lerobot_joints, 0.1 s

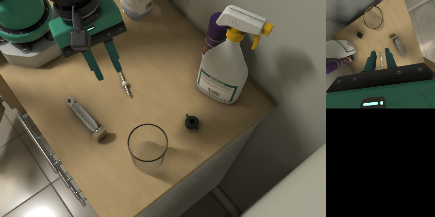R joints -8 -16 138 39 22, 303 45 191, 32 5 -95, -22 -97 -12, 26. Camera 641 -111 743, -34 30 -89, 62 78 3
{"j1.pos": -8.5, "j2.pos": -16.4, "j3.pos": 138.3, "j4.pos": 39.2, "j5.pos": 22.2, "grip.pos": 23}

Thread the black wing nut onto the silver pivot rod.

{"j1.pos": -14.4, "j2.pos": -4.7, "j3.pos": 139.6, "j4.pos": 36.6, "j5.pos": 30.9, "grip.pos": 23}
